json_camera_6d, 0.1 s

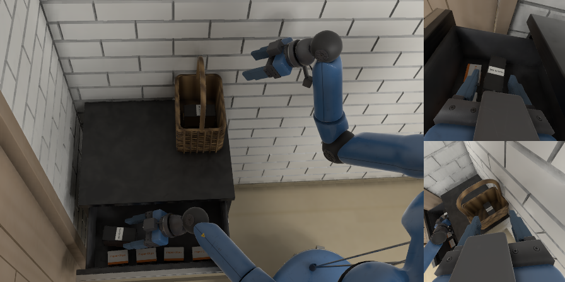R 111 -206 1286, -73 9 68, 35 -80 49, 65. L -246 278 1420, -89 24 38, -2 -87 50, 67. Camera 2045, 7 -50 -87
{"right": {"position": [0.111, -0.206, 1.286], "rotation": [-0.588, -0.589, -0.554, 0.346, -0.803, 0.486], "gripper": 0.065}, "left": {"position": [-0.246, 0.278, 1.420], "rotation": [-0.446, -0.436, -0.782, -0.024, -0.867, 0.498], "gripper": 0.067}}

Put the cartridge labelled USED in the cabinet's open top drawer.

{"right": {"position": [0.112, -0.206, 1.286], "rotation": [-0.588, -0.589, -0.554, 0.346, -0.803, 0.486], "gripper": 0.065}, "left": {"position": [-0.242, 0.263, 1.377], "rotation": [-0.445, -0.441, -0.779, -0.001, -0.870, 0.493], "gripper": 0.067}}
